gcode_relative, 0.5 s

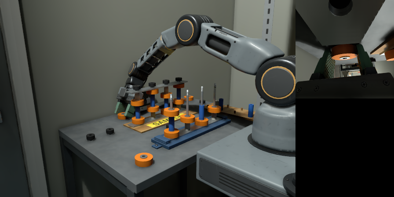R 630 105 881, -9 53 -84, -99 -17 0, 47. Base. Camera -170 634 1182, 75 -62 -25, -64 -77 -3

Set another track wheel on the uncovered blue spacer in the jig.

G91 G1 X-13.2 Y-6.7 Z88.0 A0.1 B0.2 C11.0 S36.6
